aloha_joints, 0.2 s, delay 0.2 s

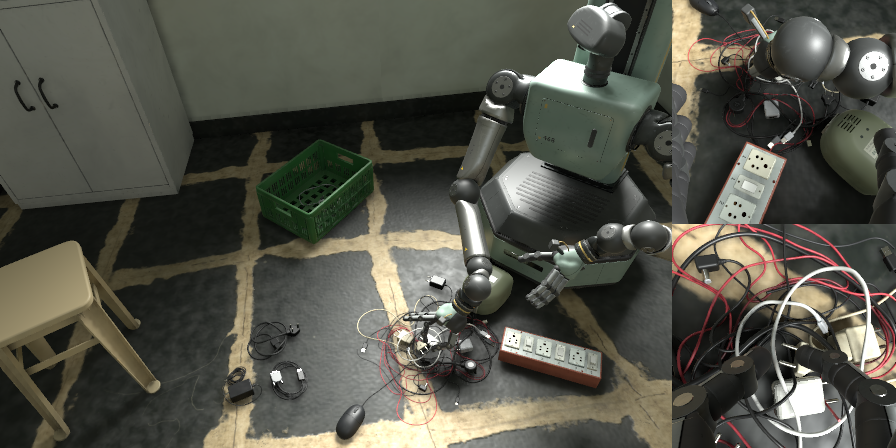R joints 35 4 -56 63 22 -70 121, 690 -69 67, 58 -25 -78, -8 -96 25, 16, tips 0 -18 145, 23 102 130, 0 16 146, -23 102 129. L joints 20 44 -17 134 -72 -28 171, 486 102 307, 50 -58 -64, -77 -64 -1, 126, tips 0 76 145, 23 -74 147, 0 -74 147, -23 -74 147. Torso joints 68. Camera 1421 383 1405, -48 -54 -69, -68 73 -9
[0.343, 0.770, -0.295, 2.338, -1.257, -0.489, 2.982, 1.00, 0.000, 0.076, 0.145, 0.023, -0.074, 0.147, 0.000, -0.074, 0.147, -0.023, -0.074, 0.147, 0.606, 0.063, -0.984, 1.099, 0.390, -1.215, 2.117, 0.13, 0.000, -0.018, 0.145, 0.023, 0.102, 0.130, 0.000, 0.016, 0.146, -0.023, 0.102, 0.129, 0.068]

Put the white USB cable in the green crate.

[0.343, 0.770, -0.295, 2.338, -1.257, -0.489, 2.981, 1.00, 0.000, 0.076, 0.145, 0.023, -0.074, 0.147, 0.000, -0.074, 0.147, -0.023, -0.074, 0.147, 0.586, 0.049, -0.980, 1.048, 0.383, -1.144, 2.122, 0.13, 0.000, -0.019, 0.145, 0.023, 0.103, 0.129, 0.000, 0.017, 0.146, -0.023, 0.102, 0.129, 0.068]
